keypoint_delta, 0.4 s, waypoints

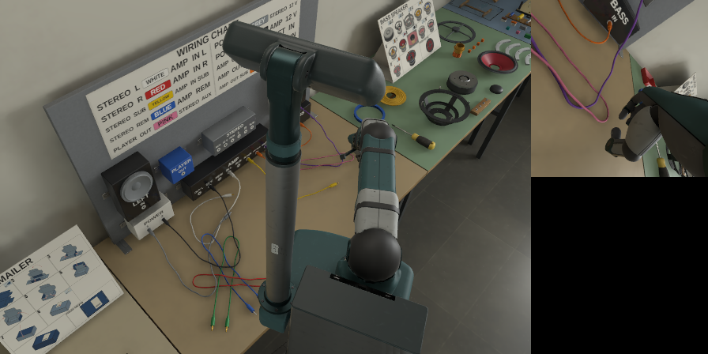R 358 1289 1186, 27 96 4, -17 1 99, 11, tips 18 29 106, 17 65 108, 6 44 74. Base. Camera 1326, 0 77 64, 100 0 0

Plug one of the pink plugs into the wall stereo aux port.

R487537498499500496498500505t500500501i500500500m500500501 B500500500
